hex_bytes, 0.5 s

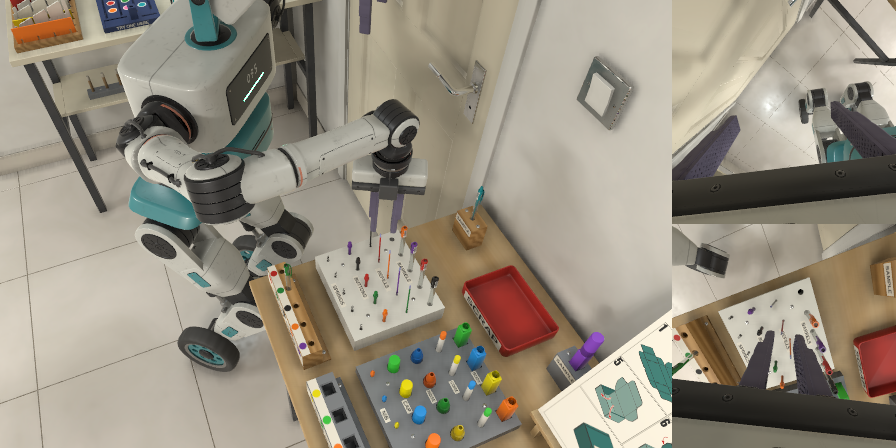R 93 860 682, 0 100 0, 99 0 -10, 27. L 87 703 1181, 0 100 0, -32 0 -95, 128. Base. Camera 988, 0 78 62, 100 0 0

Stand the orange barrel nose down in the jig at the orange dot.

90AA0699480E7FF377C95800800800800800800000800800800
